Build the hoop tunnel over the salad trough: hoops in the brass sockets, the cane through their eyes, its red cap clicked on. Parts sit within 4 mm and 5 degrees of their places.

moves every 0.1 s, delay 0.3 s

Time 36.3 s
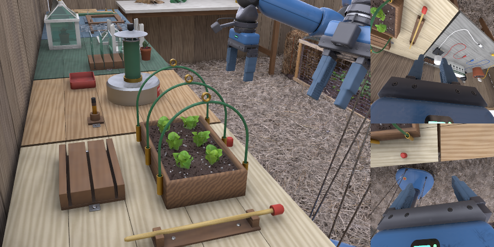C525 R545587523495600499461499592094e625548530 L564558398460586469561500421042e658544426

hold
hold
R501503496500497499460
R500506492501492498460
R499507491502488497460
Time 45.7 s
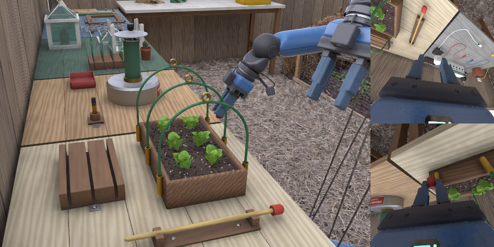C525 R528609504447584493507496400021e634547533 L563559398460586469561500421042e657544426

R505473505488510489500
R501473504487509489500
R496474503487508489500
R491477503487508488500
R487480502487507488500
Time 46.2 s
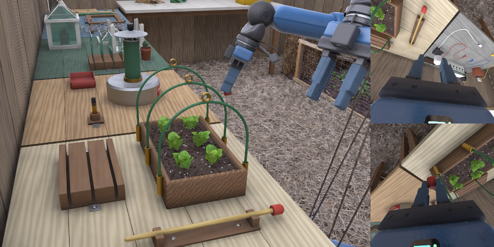C525 R533593507462591484484476404021e634547532 L563559398460586469561500421042e657544426

R484483501486507489500
R481486500486507489500
R481489499486506489500 L500504501
R480490498487506489500 L500513503500501500500
R480492498487506489500 L499524505500504501500
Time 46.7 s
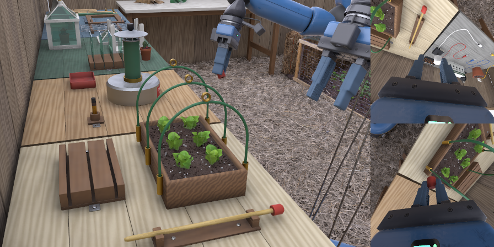C525 R527581509478591464464458417021e619547530 L563559398460586469561500421042e657544426

R480493498486506489500 L498534508499507501500
R480494497486507489500 L498541510499508502500
R479494497486507489500 L498544511499509502500
R479494498486507489500 L497545511499510502500
R479494498486507490500 L497546511499510502500
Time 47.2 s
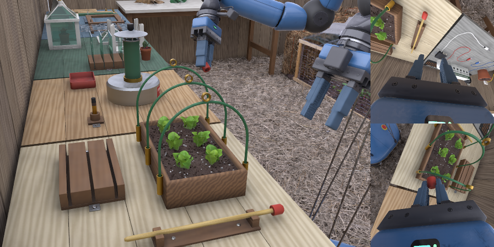C525 R515577508491581443445448435021e600544533 L562571401457585471556499417042e663542426

R479494497486507490500 L498546510499509502500
R479494498487507490500 L498545510500509502500
R478493498487508490500 L498544511500509502500
R476493499487508491500 L498541510500509502500
R477494499490506493500 L498534508500507502500
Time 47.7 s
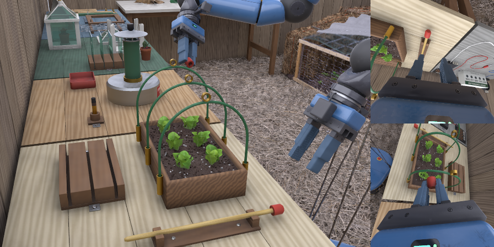C525 R503573506498562422426447460021e583536538 L560599407449583478539500408042e669539425

R479496499495504497500 L498523506500503501500
R485498500 L499513504500501500500
R494499500500500500500
hold
hold
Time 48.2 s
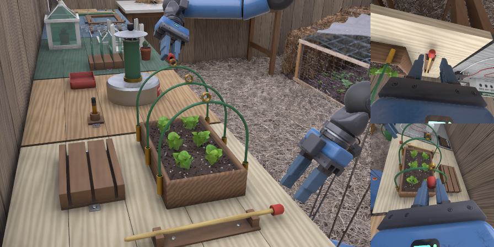C525 R491571506496550414417450475021e571528541 L559615411445582483529500404042e667540424

L501500500
hold
L499501499
L494508498
L489515497
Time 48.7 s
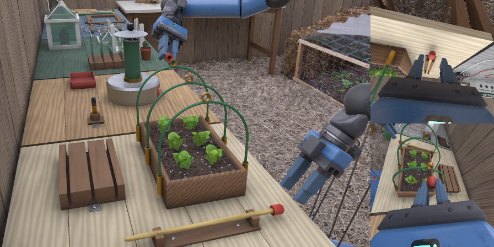C525 R491571506496550414417450475021e571528541 L559615411445582483529500404042e667540424

L486519496
L486521495
L488517496500501500500
L491512497
L496506499
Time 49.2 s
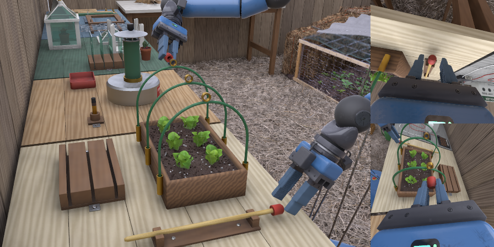C525 R491571506496550414417450475021e571528541 L554624409445582483529500404042e659543424

hold
hold
hold
L500500500500500500460
L500500500500500500460
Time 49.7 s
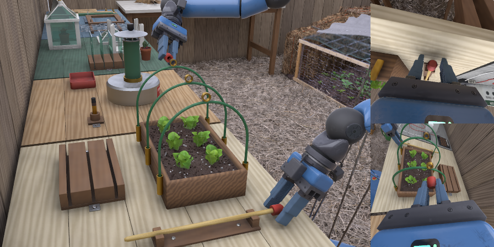C525 R491571506496550414417450475021e571528541 L551627409445582484529500404042e656544425

L500500500500500500460
hold
hold
L500499500500500500473
hold
hold
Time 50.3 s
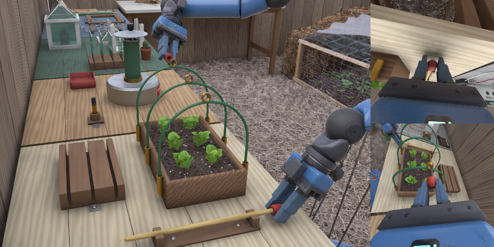C525 R491571506496550414417450475021e571528541 L551627409445582484529500404021e656544425

L500498500
L500490500
L499480499
L495470493499502499500
L490464487497506498500
L485467482496511497500
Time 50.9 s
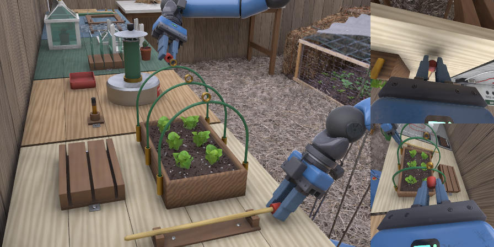C525 R491571506496550414417450475021e571528541 L551625409445582484529500404021e656544425

L481474479495515496500
L480478478494516495500
L480479477494516495500
L481479477495517496500
L481478477495518497500
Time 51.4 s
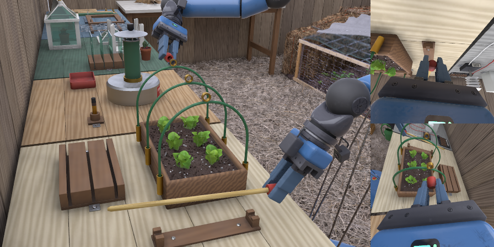C525 R491571506496550414417450475021e571528541 L545609401447584488513494401021e653545428

L481477477495517497500
L481477477495517498500
L480477477496518499500
L480478477497518499500
L480477477497517500500
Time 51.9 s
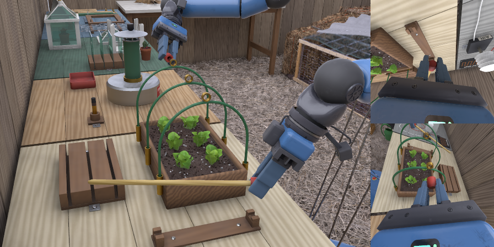C525 R491571506496550414417450475021e571528541 L533596388451587497477484404021e633548423

L481477476497517501500
L482477475498518502500
L484476474498518503500
L486476473499518503500
L489478472499517504500
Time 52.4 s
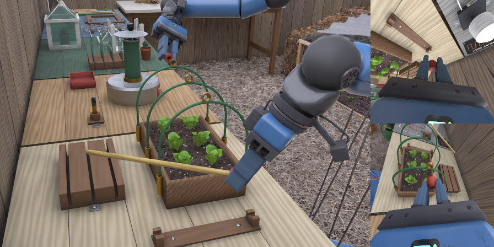C525 R491571506496550414417450475021e571528541 L523584376452587507449479417021e618546414

L494480471499517505500
L502482471500517506500
L513488473500517507500
L523495477500517507500
L530501483500516507500
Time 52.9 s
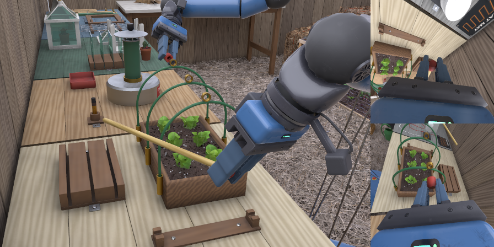C525 R491571506496550414417450475021e571528541 L516572361451584522426473439021e604540399

L533504487500516507500
L532505489501514506500
R500500500 L528505490501511505500
L520504495500506503500
L512503500500502501500
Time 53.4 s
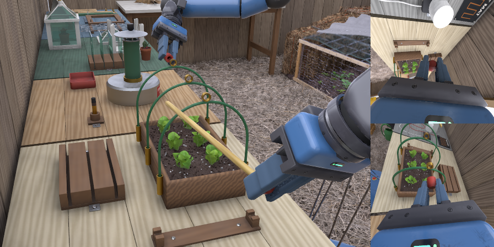C525 R491571506496550414417450475021e571528541 L529570349450577539414462465021e606537389

L505501502
L501500502500501500500
hold
hold
hold
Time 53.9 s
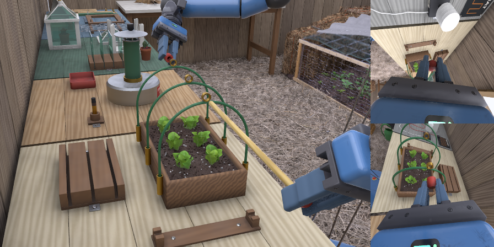C525 R491571506496550414417450475021e571528541 L538572347450574545413458474021e610538388

hold
L499499504
L497499509
L496500512
L496500513
L496500514
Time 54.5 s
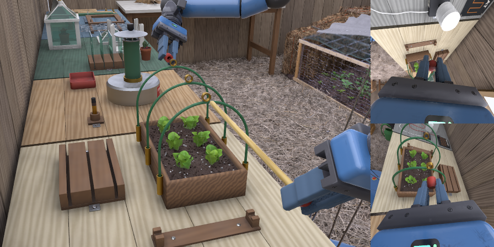C525 R491571505496550414417450475021e571528541 L538572348451575545413458475021e610538388

L496499514
L497499512
L498499509
L499500505
L500500502
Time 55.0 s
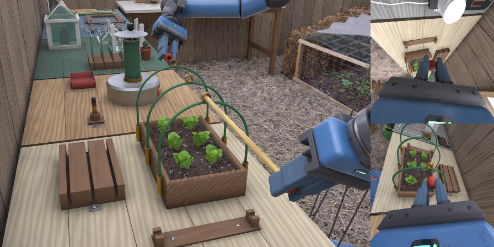C525 R491571506496550414417450475021e571528541 L535572355451575545413458475021e611540393

hold
hold
R501500498 L498500508
R502500496499500500500 L495499517
R502500494 L492499527
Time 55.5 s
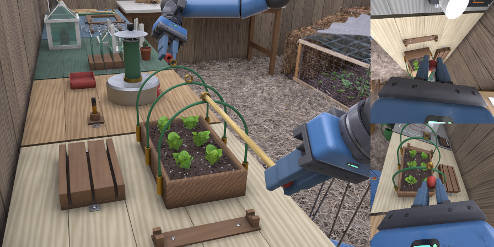C525 R491571506496550414417450475021e571528541 L535572357451575545413458475021e611541395

R502500493499500500500 L490499533
R502499492 L489500536
R502499493499499499500 L489500537
R502500494 L489500537
R502500496 L489500537
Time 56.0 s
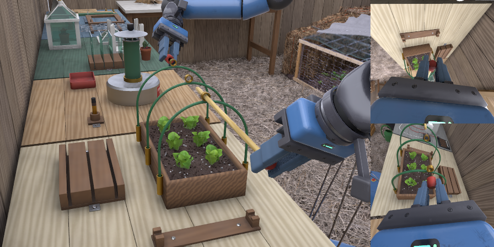C525 R492571503496549413417450475021e571529540 L531572370451575545413458475021e613543401

L489499537
L489499537
R500499500 L489500537
L489500536
L489499536
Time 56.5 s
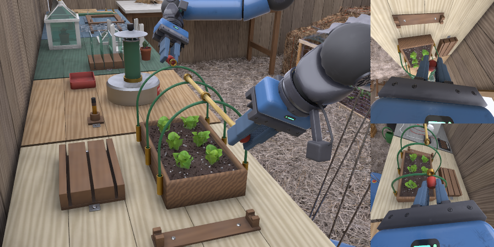C525 R492571500497549413417450475021e572529539 L525572391451575545413458475021e616545410

L489499536
L489500536
L490500534
L492499527
L494499521
